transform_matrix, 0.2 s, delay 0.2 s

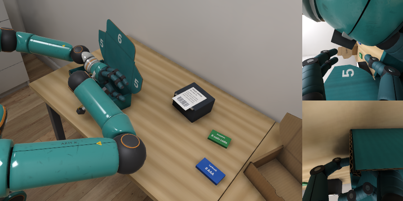R 511 -42 20, 46 5 -89, 2 100 7, 5, tips 0 -11 129, 12 12 129, -12 10 131. L 544 -70 126, 15 -98 -14, 7 15 -99, 65, tips 0 38 146, 12 -44 147, -12 -44 146. Base. Camera 168 -622 768, 48 51 -71, 78 -62 8
right matrix: -0.888 0.019 0.460 0.511 0.047 0.998 0.050 -0.042 -0.458 0.066 -0.887 0.020; gripper: 0.005; thumb: 0.000 -0.011 0.129; index: 0.012 0.012 0.129; middle: -0.012 0.010 0.131
left matrix: -0.987 0.071 0.147 0.544 -0.135 0.149 -0.980 -0.070 -0.091 -0.986 -0.137 0.126; gripper: 0.065; thumb: 0.000 0.038 0.146; index: 0.012 -0.044 0.147; middle: -0.012 -0.044 0.146
base: 0.000 0.000 0.000

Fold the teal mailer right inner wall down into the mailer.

right matrix: -0.891 0.018 0.454 0.510 0.046 0.998 0.052 -0.041 -0.452 0.068 -0.890 0.016; gripper: 0.000; thumb: 0.000 0.002 0.120; index: 0.012 0.008 0.128; middle: -0.012 -0.006 0.121
left matrix: -0.987 0.069 0.145 0.544 -0.133 0.148 -0.980 -0.070 -0.089 -0.987 -0.137 0.120; gripper: 0.078; thumb: 0.000 0.051 0.145; index: 0.012 -0.044 0.146
